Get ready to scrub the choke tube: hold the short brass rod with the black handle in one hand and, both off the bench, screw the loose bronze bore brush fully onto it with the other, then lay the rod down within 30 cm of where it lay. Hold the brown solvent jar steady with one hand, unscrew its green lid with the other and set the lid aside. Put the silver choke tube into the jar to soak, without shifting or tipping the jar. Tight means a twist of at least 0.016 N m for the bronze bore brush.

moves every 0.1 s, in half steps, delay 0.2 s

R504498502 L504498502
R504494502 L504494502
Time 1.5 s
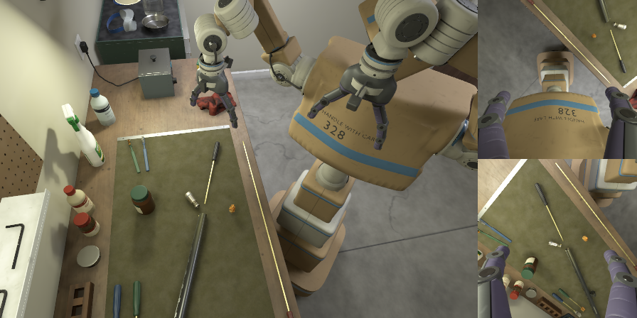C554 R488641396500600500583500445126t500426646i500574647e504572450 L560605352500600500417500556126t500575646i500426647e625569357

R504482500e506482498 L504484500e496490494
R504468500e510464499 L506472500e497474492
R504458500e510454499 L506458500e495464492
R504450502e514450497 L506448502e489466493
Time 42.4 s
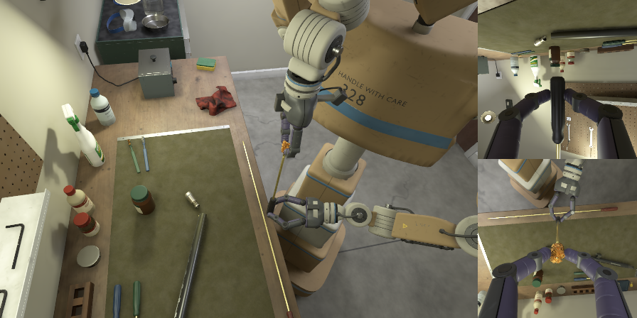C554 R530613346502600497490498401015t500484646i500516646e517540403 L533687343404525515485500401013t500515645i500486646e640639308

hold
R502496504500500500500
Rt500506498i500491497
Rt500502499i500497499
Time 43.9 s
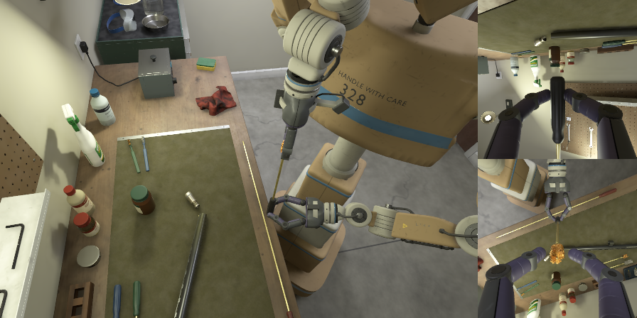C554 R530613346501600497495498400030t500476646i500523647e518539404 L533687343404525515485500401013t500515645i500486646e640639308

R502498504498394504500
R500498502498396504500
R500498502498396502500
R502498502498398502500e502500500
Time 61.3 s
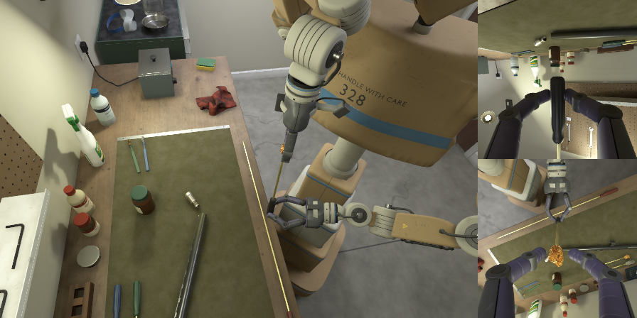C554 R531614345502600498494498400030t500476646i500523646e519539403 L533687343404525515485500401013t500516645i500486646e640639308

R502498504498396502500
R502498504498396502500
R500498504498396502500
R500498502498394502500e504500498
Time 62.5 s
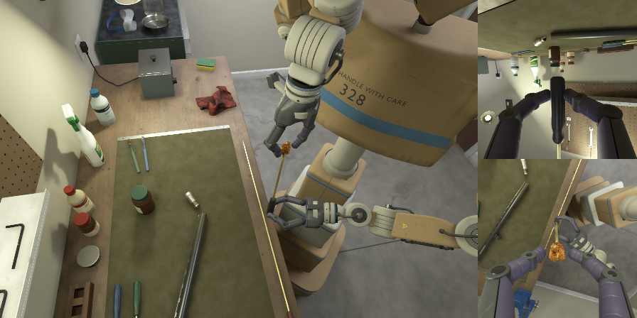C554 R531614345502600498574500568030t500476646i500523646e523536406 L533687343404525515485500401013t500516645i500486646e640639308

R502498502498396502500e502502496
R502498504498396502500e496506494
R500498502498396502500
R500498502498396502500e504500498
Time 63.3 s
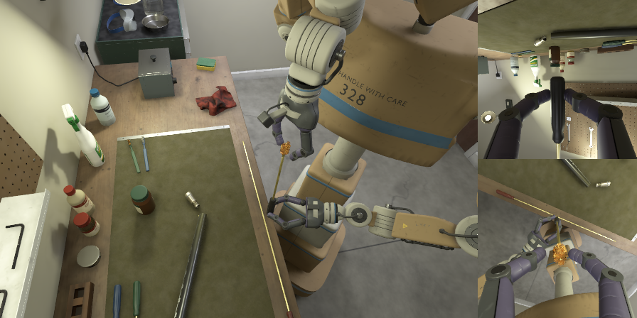C554 R531614345501600498431502573030t500476646i500523646e523536406 L533687343404525515485500401013t500516645i500486646e640639308

R502496504498396500500e496506494
R502498504498396502500
R500498502498396502500
R502498502498404502500
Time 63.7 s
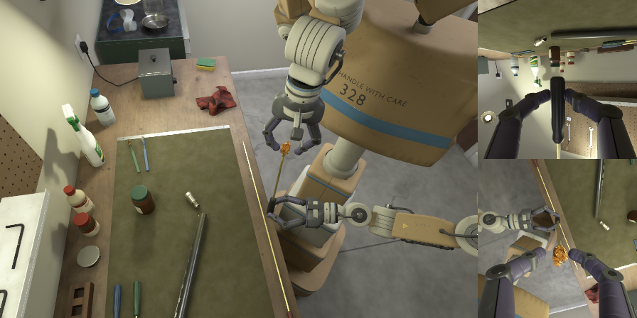C554 R531614345502600498400502502030t500476646i500523646e524535406 L533687343404525515485500401013t500516645i500486646e640639308

R502498504498440500500
R500498504500478500500
hold
hold
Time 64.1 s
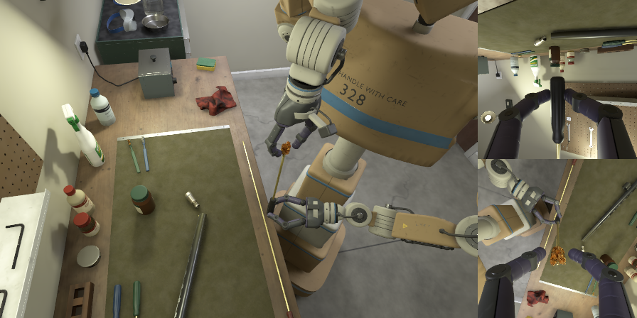C554 R531614345502600498414501449030t500476646i500523646e526534407 L533687343404525515485500401013t500516645i500486646e640639308

Rt500504500i500495500
hold
Rt500504500i500495500
Rt500504500i500495500
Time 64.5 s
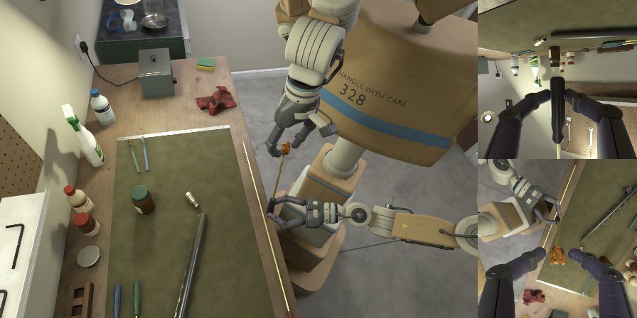C554 R531614345502600499414501448026t500478646i500521647e526534407 L533687343404525515485500401013t500516645i500486646e640639308

Rt500504500i500495500
Rt500504500i500495500
Rt500501500i500497499
Rt500504498i500492497
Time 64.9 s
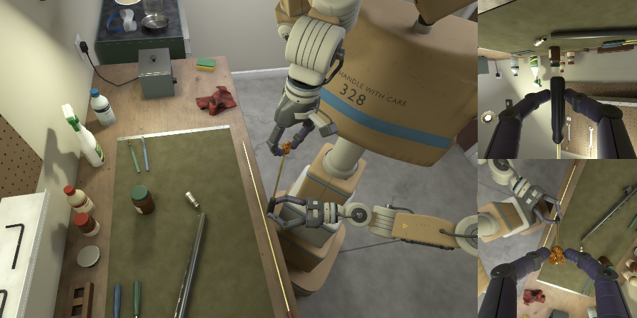C554 R531614345502600499414501448016t500482646i500515647e526534407 L533687343404525515485500401013t500516645i500486646e640639308

Rt500507497i500488495
Rt500508497i500488495
R502498504498508500500t500509497i500487495
R502496502500544500500
R502496502502582498500
R502498502502600498500
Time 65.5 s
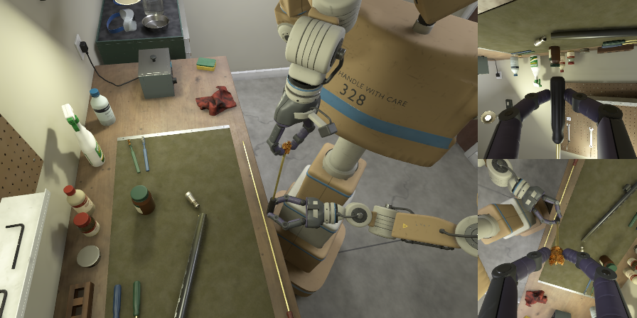C554 R531614345501600498408501461015t500483646i500515646e525534407 L533687343404525515485500401013t500515645i500486646e640639308

R502498502502604498500
R502498504502604498500
R502498504502604500500
R502496504502604500500
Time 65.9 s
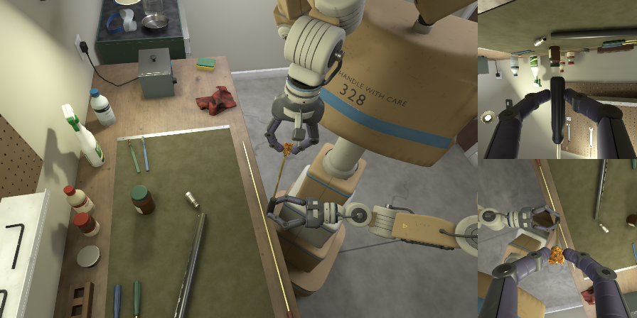C554 R531614345502600498407503536015t500483646i500515646e521537405 L533687343404525515485500401013t500516645i500486646e640639308

R502498502502604500500
R502498502502604498500
R502498504502604498500e495508492
R502498504502602498500e504500498
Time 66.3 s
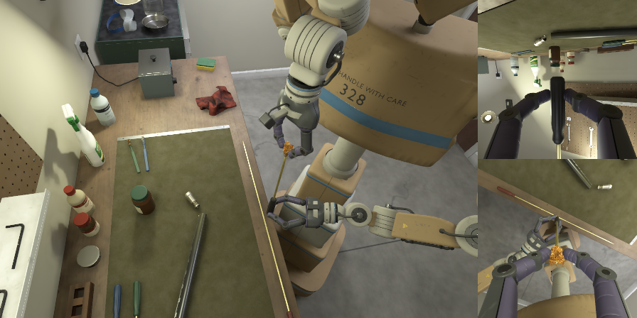C554 R531614345502600498461502592015t500484646i500515646e518540402 L533687343404525515485500401013t500516645i500486646e640639308

R502496504502602500500e508498497
R502496504502602500500e504502494
R502498502502604498500e502502496
R502498502502606498500
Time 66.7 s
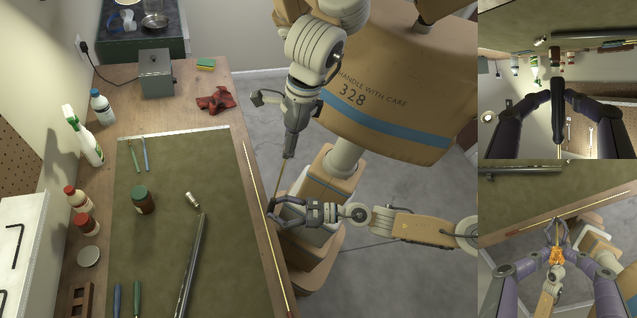C554 R531614345501600498537501593015t500484646i500515646e518540402 L533687343404525515485500401013t500516645i500486646e640639308

R502498504502606498500e502502496
R500498504502604498500e506498500
R500496504502606498500e504500498
R502496502502606498500e502502496
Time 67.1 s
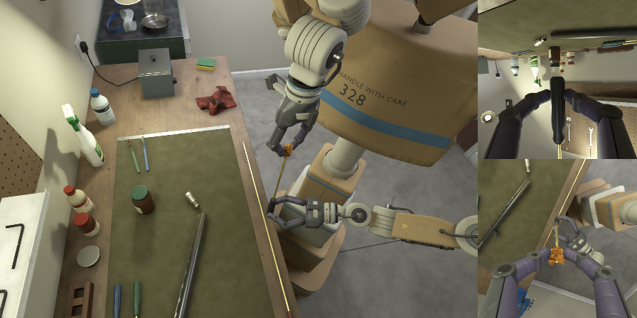C554 R531614345502600498592499539015t500484646i500515646e518540402 L533687343404525515485500401013t500516645i500486646e640639308

R502498502502602498500e502502496
R502498504502604498500e502502496
R502498504502604498500e502502496
R502498502502606498500e502502496
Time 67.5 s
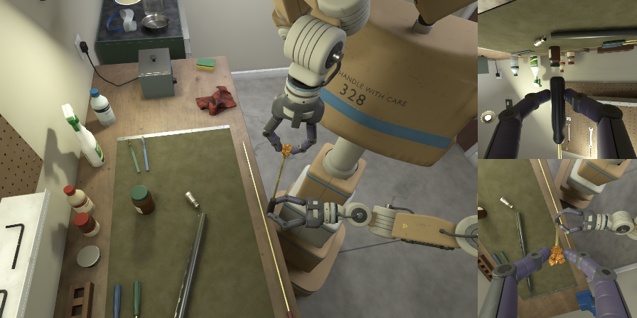C554 R531614345502600498593498463015t500483646i500515646e518540402 L533687343404525515485500401013t500516645i500486646e640639308

R502498502502604498500e502502496
R502498504502602500500e502502496
R500496504502602500500e502502496
R502496504502606498500e500504496
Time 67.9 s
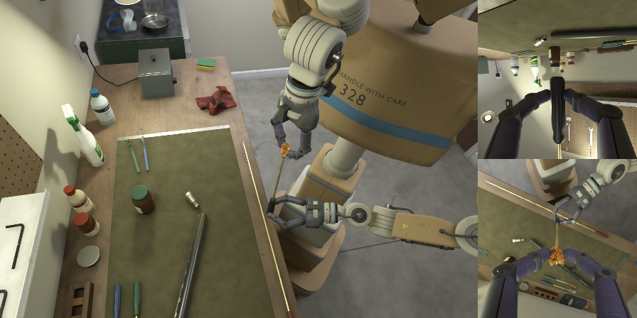C554 R531614345502600498539498408015t500483646i500515646e518540402 L533687343404525515485500401013t500516645i500486646e640639308

R502498502500598498500
R502498502500558498500
R500498504500522500500
hold
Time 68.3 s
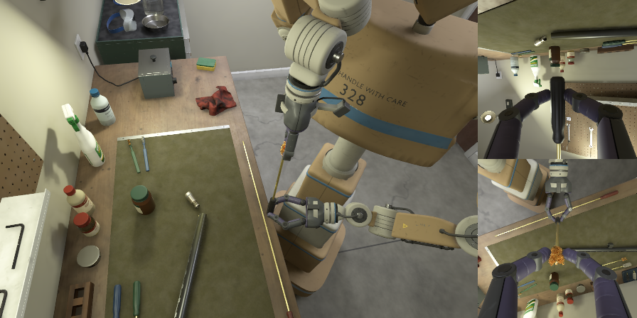C554 R531614345502600498474499403015t500483646i500515646e517541402 L533687343404525515485500401013t500516645i500486646e640639308

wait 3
Rt500504499i500494498
Rt500499500i500499500
Rt500498500i500502500
Rt500496500i500504500
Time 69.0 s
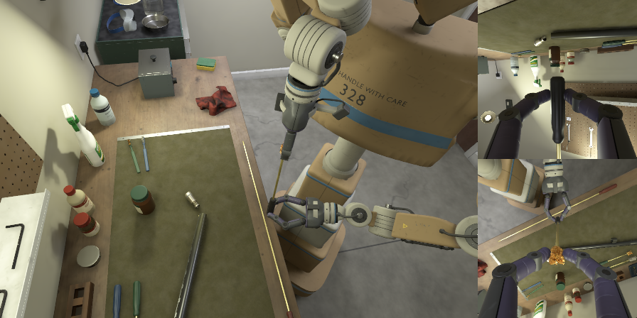C554 R531614345501600498473499404017t500482646i500515647e517541402 L533687343404525515485500401013t500516645i500486646e640639308

Rt500494500i500508500
Rt500495500
Rt500498500i500504500
hold
R502498502500474500500
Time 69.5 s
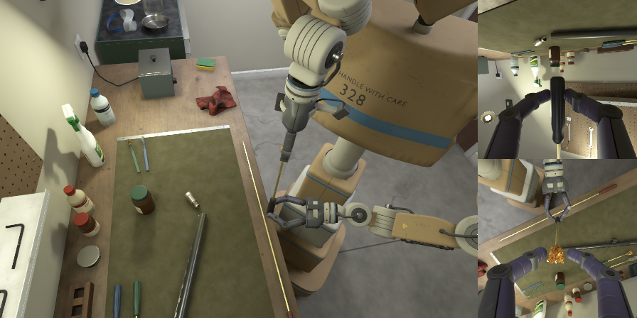C554 R531614345501600498473499404030t500476646i500522647e517541402 L533687343404525515485500401013t500516645i500486646e640639308

R502498502500432500500
R502496502498402502500e517486509
R502496504496392502500
R502498504498394502500
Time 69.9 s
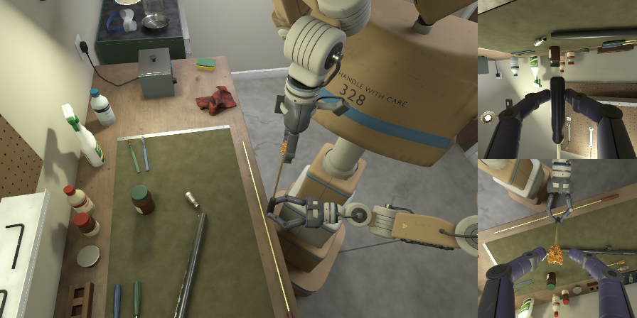C554 R531614345502600499507498400030t500476646i500523647e519540403 L533687343404525515485500401013t500516645i500486646e640639308

R502498504498394502500
R502498502498394502500e519486509
R500498502498392502500
R502498504498392502500e506498500
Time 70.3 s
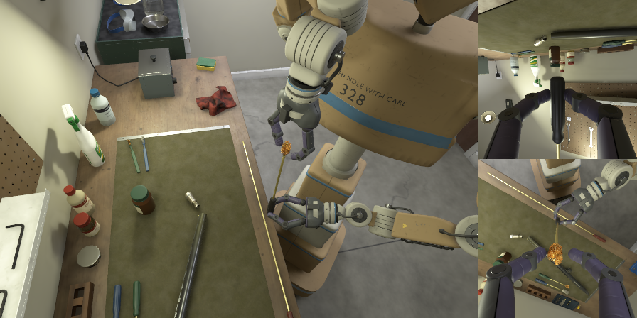C554 R531614345502600498577498436030t500477646i500523647e522536405 L533687343404525515485500401013t500516645i500486646e640639308

R502498504498392502500
R500498502498394502500e500504496
R500496502498394502500e495506492
R502498502498394500500
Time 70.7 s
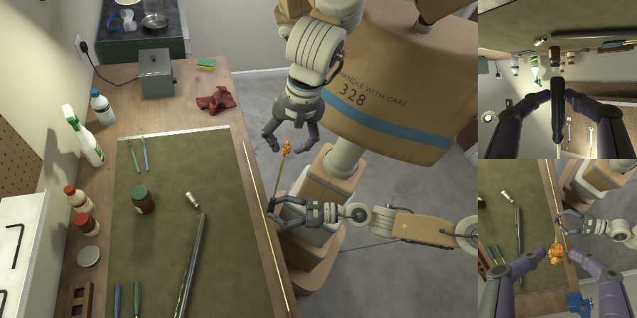C554 R531614345501600498599499513030t500477646i500523647e523536406 L533687343404525515485500401013t500516645i500486646e640639308

R502498502498394502500e502502496
R502496504498392502500e500504494
R502496504498392502500e498504494
R502498504498392502500
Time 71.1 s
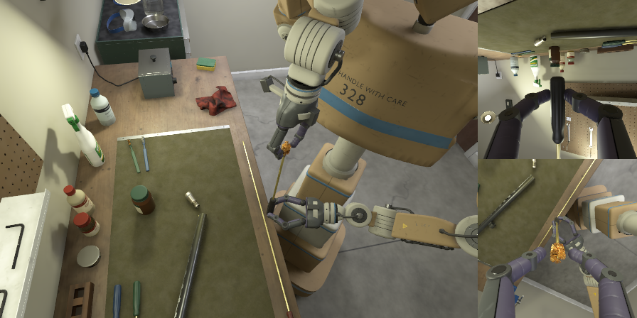C554 R531614345502600498559500581030t500477646i500523647e523536406 L533687343404525515485500401013t500516645i500486646e640639308

R502498502498392502500e502502496
R502498502498392502500e498506494
R500498504498392502500e498504496
R500498504498390502500
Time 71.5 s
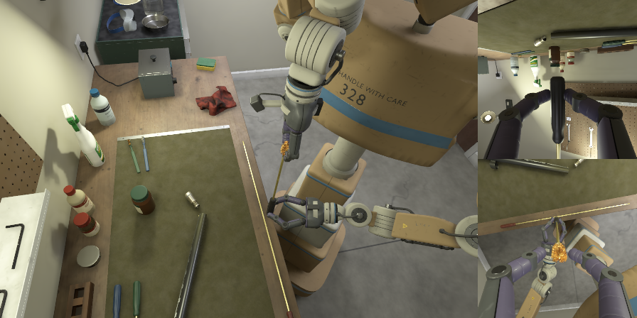C554 R531614345502600498482502598030t500477646i500523647e523536405 L533687343404525515485500401013t500516645i500486646e640639308

R502498502498390502500e504500498
R502498504498392502500e498504494
R502498502498394500500e498504496
R502498502498394500500e502502498
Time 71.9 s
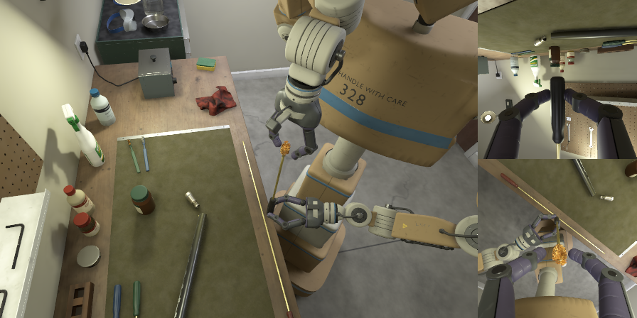C554 R531614345501600498415502553030t500477646i500523647e523536406 L533687343404525515485500401013t500516645i500486646e640639308

R500496504498394502500e502502496
R502496504498390502500
R502498502498392502500
R502498504498418502500
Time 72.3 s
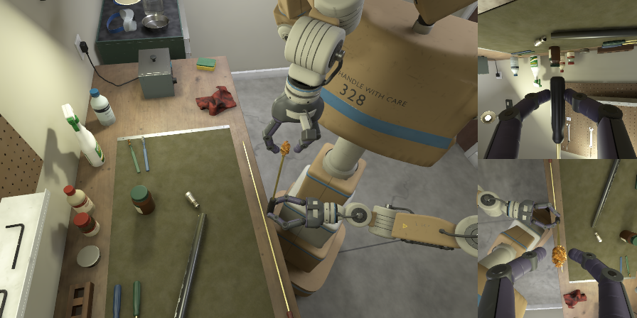C554 R531614345502600498403501475030t500477646i500523647e524535406 L533687343404525515485500401013t500516645i500486646e640639308

R502498504498460500500
hold
R500498502
hold
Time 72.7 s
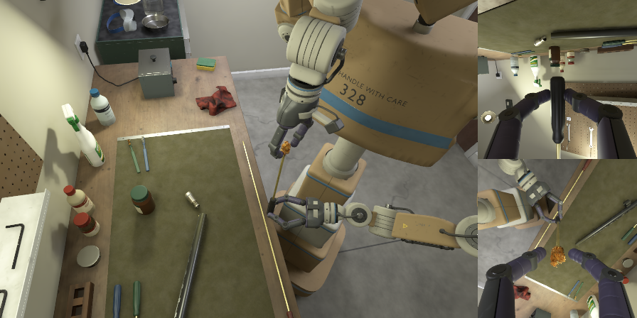C554 R531614345502600498426500433030t500477646i500523647e525534407 L533687343404525515485500401013t500516645i500486646e640639308

Rt500505500i500495500
hold
Rt500505500i500495500
Rt500505500i500495500
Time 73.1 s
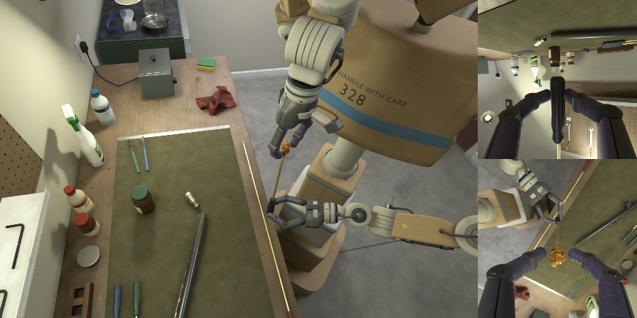C554 R531614345502600498426500433025t500479646i500521647e525534407 L533687343404525515485500401013t500516645i500486646e640639308

Rt500505500i500495500
Rt500501500i500499500
Rt500503499i500494498
Rt500506497i500489495
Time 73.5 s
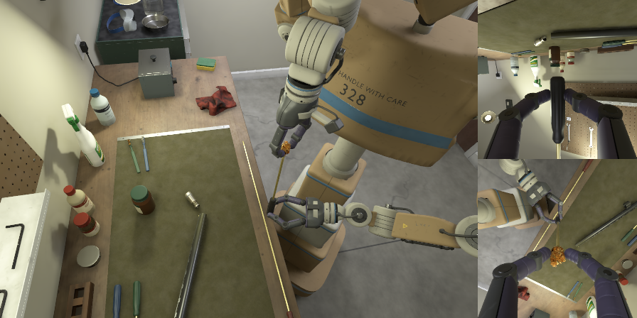C554 R531614345502600498426500433017t500484646i500517647e525534407 L533687343404525515485500401013t500516645i500486646e640639308

Rt500509496i500486494
hold
R502498502500522500500t500509497
R502498502502564500500
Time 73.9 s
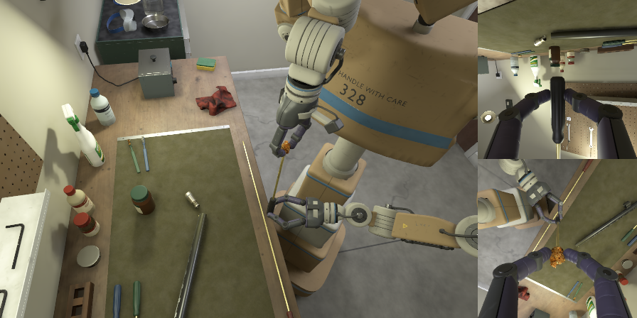C554 R531614345502600498426500433015t500484646i500516646e525534407 L533687343404525515485500401013t500516645i500486646e640639308

R502498502502596498500
R502498504502602498500
R500498504502604498500
R500496502502604500500
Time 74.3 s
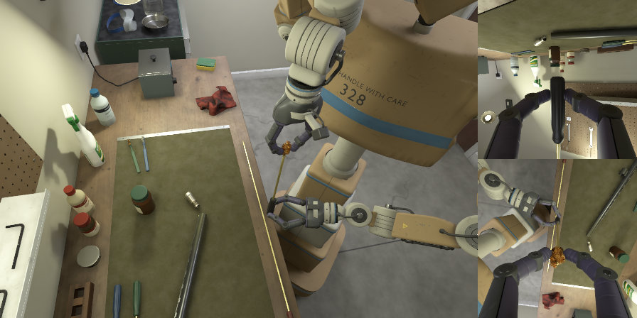C554 R531614345502600498401502488015t500484646i500516646e522536406 L533687343404525515485500401013t500515645i500486646e640639308

R502496504502604500500
R504498504502604498500
R502498502502604498500
R502498504502604500500e497508490
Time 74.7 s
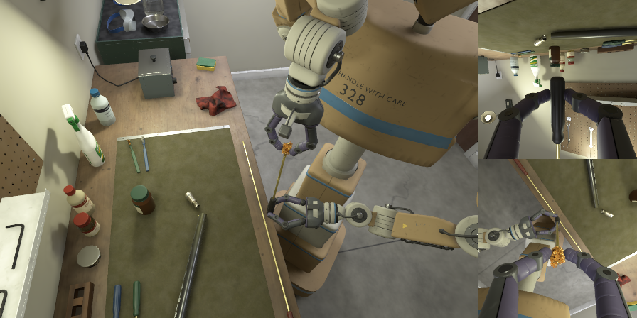C554 R531614345502600498421503562015t500484646i500516646e519539403 L533687343404525515485500401013t500515645i500486646e640639308

R502498504502606500500e502504494
R502498504502604498500e502504494
R502498502502604498500e502502496
R502496502502604498500e504500496
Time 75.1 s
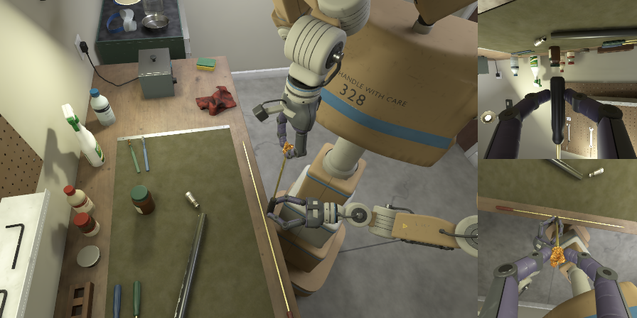C554 R531614345502600498488502599015t500484646i500516646e518540402 L533687343404525515485500401013t500516645i500486646e640639308

R502498504502604498500e504502496
R502498504502606498500e504502496
R502498504502604498500
R502496502502604498500e502502494
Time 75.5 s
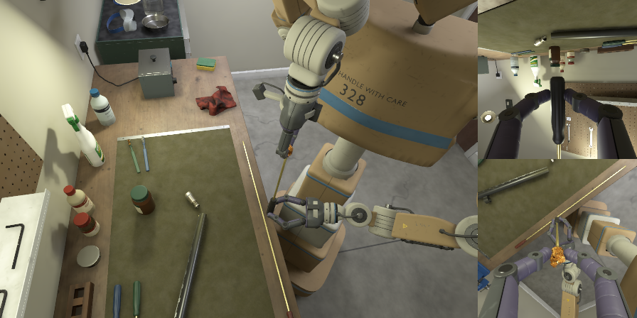C554 R531614345502600498563500578015t500484646i500516646e518540403 L533687343404525515485500401013t500516645i500486646e640639308

R500498502502602498500e510494499
R502498504502604500500
R502498504502604498500e502504494
R502498502502606498500e502502496
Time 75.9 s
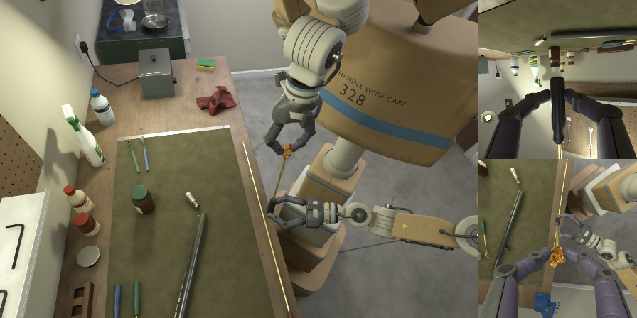C554 R531614345501600498599499511015t500484646i500516646e518540402 L533687343404525515485500401013t500516645i500486646e640639308

R502496504502602498500e502502496
R502498504502602498500e502500498
R502498504502606498500e502502496
R502496502502606498500e502504494
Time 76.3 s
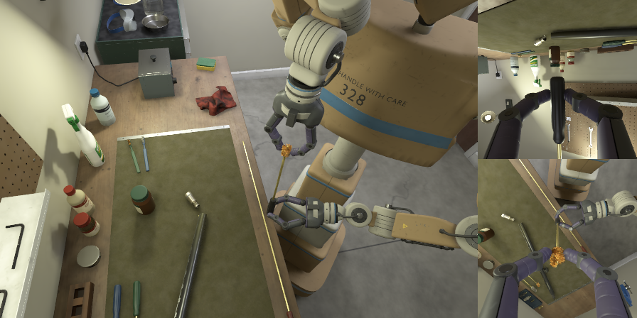C554 R531614345502600498578498438015t500484646i500516646e518540402 L533687343404525515485500401013t500516645i500486646e640639308

R502498502502606498500e502502496
R502498504502604498500
R502498504500580498500e500502496
R500498502500538500500
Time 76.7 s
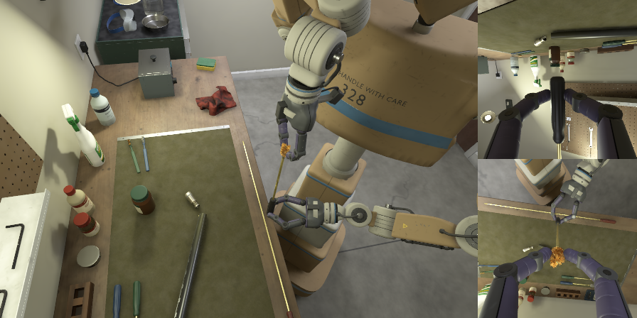C554 R531614345502600499510498401015t500484646i500516646e517541402 L533687343404525515485500401013t500516645i500486646e640639308

Rt500507497i500489496
Rt500505498i500493498
Rt500504499i500495499
R502498504500520500500
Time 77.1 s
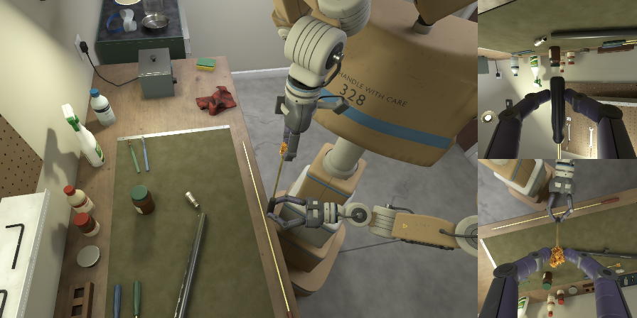C554 R531614345501600498493498400015t500484646i500516646e518540402 L533687343404525515485500401013t500516645i500486646e640639308

R502498504500558498500e496506494
R500498504500564498500i500494498
R500498504500532500500t500504498i500493498e504500498
R502498502500508500500i500495498
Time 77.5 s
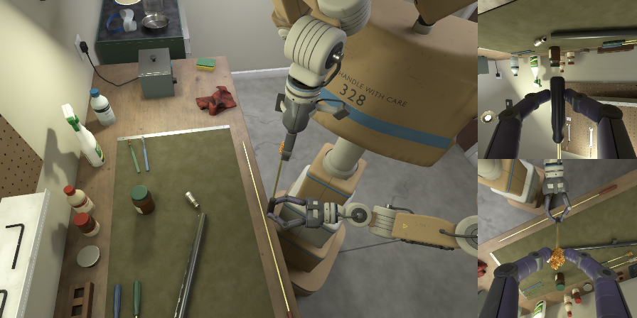C554 R531614345502600498463499407014t500485646i500516647e517541402 L533687343404525515485500401013t500516645i500486646e640639308

Ri500494498
hold
Rt500502499i500497499
R500496504t500500501i500501500
Rt500498500i500502500
Rt500496500i500504500
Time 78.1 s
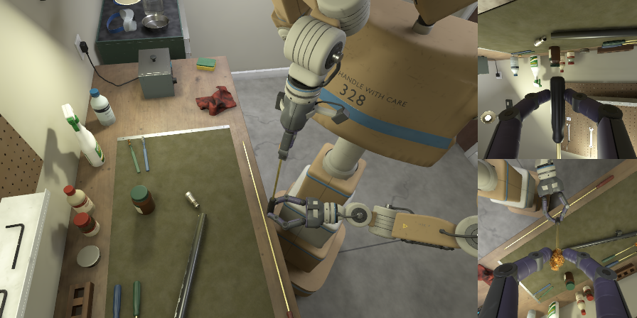C554 R531614345502600498459499409014t500485645i500515646e517541402 L533687343404525515485500401013t500516645i500486646e640639308

Rt500490500i500510500
Rt500489500i500511500
hold
Rt500496500
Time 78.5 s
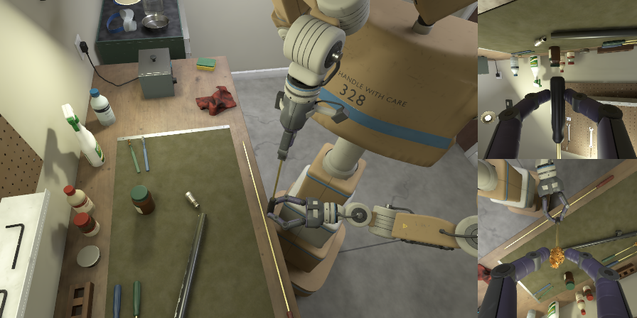C554 R531614345502600498459499409028t500478646i500522647e517541402 L533687343404525515485500401013t500516645i500486646e640639308

hold
hold
hold
hold
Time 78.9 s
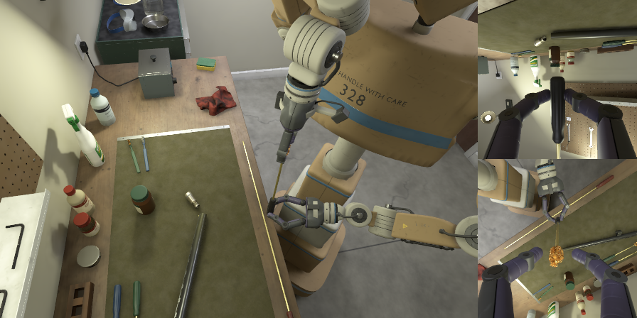C554 R531614345502600498459499409039t500472646i500528647e517541402 L533687343404525515485500401013t500516645i500486646e640639308

hold
hold
R502490502
R502480502
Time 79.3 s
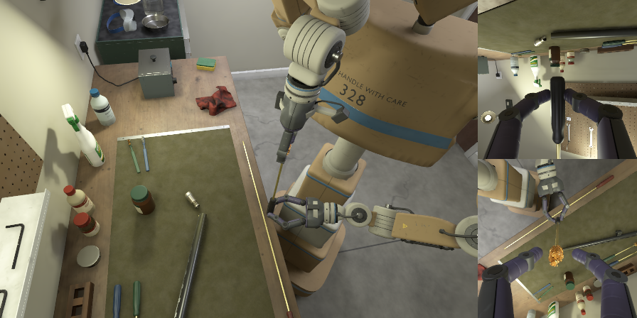C554 R531614345502600498459499409040t500472646i500528647e517541402 L533687343404525515485500401013t500516645i500486646e640639308

R498468504498498500500
R491456509496492500500
R471460516490476497500
R445482524478454495500
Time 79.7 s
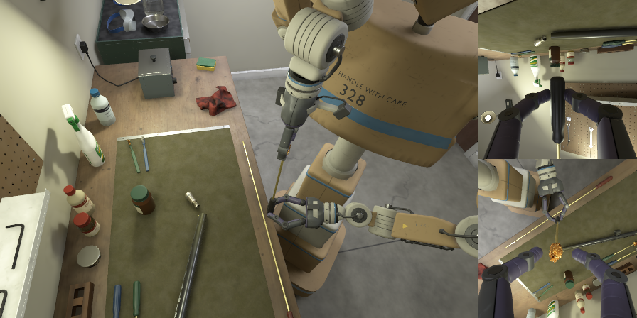C554 R530609345502600497461498408040t500472646i500528647e520538405 L533687343404525515485500401013t500516645i500486646e640639308

R432504531470440498500
R434516532466436500500e410524592
R452528527464436502500e418536588
R475542522462438506500e423550577
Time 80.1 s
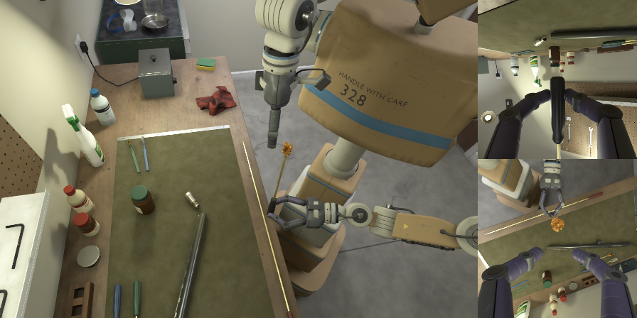C554 R518607349508598481496481402040t500472646i500528647e502540422 L533687343404525515485500401013t500516645i500486646e640639308

R495558516461440511500e432558565
R511570513459440515500
R519576511459444519500
R523580511457444521500
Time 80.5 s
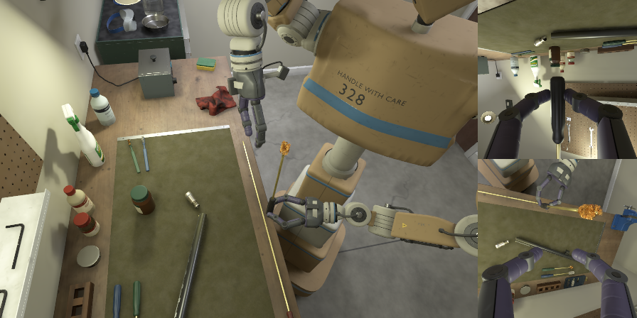C554 R513618353517590459541456420040t500472646i500528647e487552438 L533687343404526515485500401013t500516645i500486646e640639308

R523580511455446523500e450600535
R523582511454448527500
R523582511454452531500e466614538
R523580511452454533500e481612539
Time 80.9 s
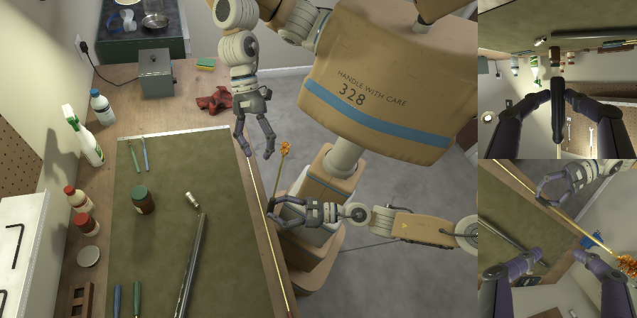C554 R518635354524576440575446462040t500472646i500528647e477573447 L533687343404526515485500401013t500516645i500486646e640639308

R523584511450456535500
R523582511450460537500
R521582511448466539500
R519580509450470539500e507586508
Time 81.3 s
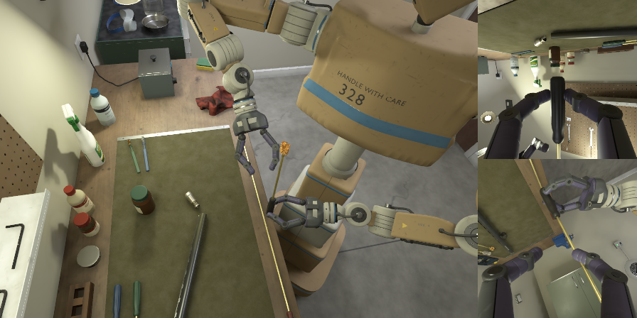C554 R522653356531558425592462508040t500472646i500528647e474595455 L533687343404526515485500401013t500516645i500486646e640639308

R515566509458476535500e508574501
R511544507470486524500e508554499
R508524503483492515500e508536497
R508510501492496507500
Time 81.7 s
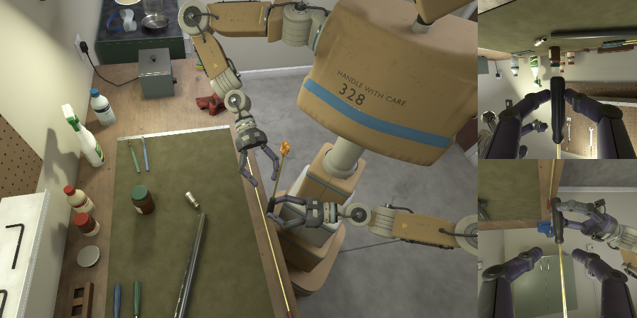C554 R525668358534541415594494534040t500472646i500528647e476610456 L533687343404526515485500401013t500516645i500486646e640639308

hold
hold
hold
hold
